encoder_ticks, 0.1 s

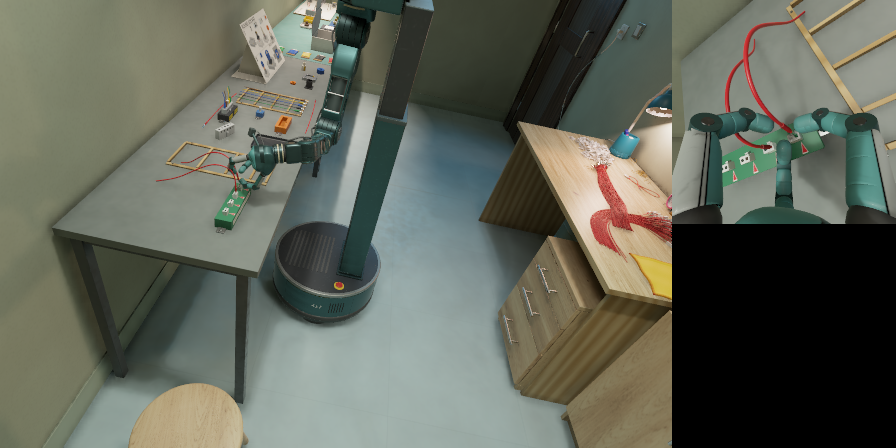R joints -83 15 92 -73 -68 -134, 331 420 883, 71 1 -71, -60 -51 -61, 27, tips 0 -22 136, 19 11 137, -19 11 137. Torso joints 645. Base. Camera -34 1475 1620, 2 -78 -62, -97 -15 16
1100,2222,3092,1216,1276,527,27,0,-22,136,19,11,137,-19,11,137,645,0,0,2048

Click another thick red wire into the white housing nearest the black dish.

1149,2248,3156,1405,1222,419,27,0,-22,136,19,10,137,-19,11,137,645,0,0,2048
